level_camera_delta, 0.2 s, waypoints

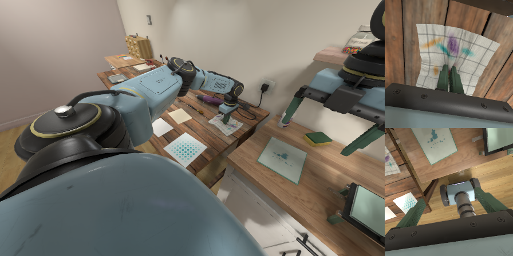R 277 205 207, 0 100 0, 58 0 -81, 110. L 194 477 569, 1 100 0, -77 1 -64, 5. Camera 492, 0 68 73, 100 0 0

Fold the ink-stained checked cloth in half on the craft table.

R500500501 L503491503499500500501
